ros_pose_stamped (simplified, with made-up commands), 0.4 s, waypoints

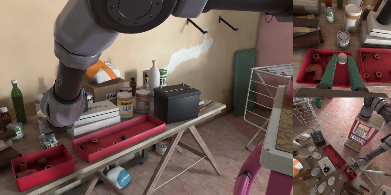R 950 91 118, 66 -25 -71, -36 -93 0, 27. Camera 325 487 502, 50 -80 -34, -84 -54 0
pose: {position: {x: 0.9501, y: 0.0914, z: 0.1183}, orientation: {x: 0.909, y: -0.167, z: 0.375, w: 0.070}}
gripper: {position: 0.0274}

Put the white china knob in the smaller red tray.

pose: {position: {x: 0.9518, y: 0.0884, z: 0.0925}, orientation: {x: 0.903, y: -0.192, z: 0.376, w: 0.081}}
gripper: {position: 0.0173}
